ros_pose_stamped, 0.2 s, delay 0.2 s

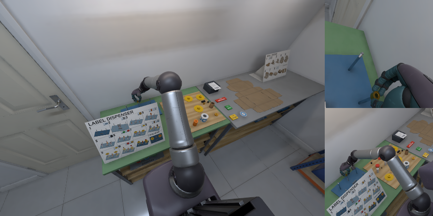R 709 70 112, 1 0 -100, 67 74 1, 11, tips 15 34 124, 24 60 125, 6 60 125, -10 43 56, -22 42 51. Base. Camera 16 124 763, 62 -25 -75, -37 -93 0
pose: {position: {x: 0.7089, y: 0.0704, z: 0.1121}, orientation: {x: 0.361, y: 0.933, z: 0.002, w: 0.003}}
gripper: {position: 0.0110}
thumb: {thumb_x: 0.0146, thumb_y: 0.0340, thumb_z: 0.1237}
index: {index_x: 0.0235, index_y: 0.0602, index_z: 0.1251}
middle: {middle_x: 0.0060, middle_y: 0.0597, middle_z: 0.1252}
ring: {ring_x: -0.0099, ring_y: 0.0431, ring_z: 0.0559}
little: {little_x: -0.0218, little_y: 0.0417, little_z: 0.0513}
base: {forward: 0.0000, left: 0.0000, turn_left: 0.000}

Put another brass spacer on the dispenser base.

pose: {position: {x: 0.7082, y: 0.0699, z: 0.0534}, orientation: {x: 0.359, y: 0.933, z: 0.005, w: 0.007}}
gripper: {position: 0.0000}
thumb: {thumb_x: 0.0148, thumb_y: 0.0399, thumb_z: 0.1220}
index: {index_x: 0.0228, index_y: 0.0563, index_z: 0.1240}
middle: {middle_x: 0.0059, middle_y: 0.0566, middle_z: 0.1241}
ring: {ring_x: -0.0101, ring_y: 0.0429, ring_z: 0.0558}
little: {little_x: -0.0212, little_y: 0.0409, little_z: 0.0521}
base: {forward: 0.0001, left: 0.0000, turn_left: 0.000}
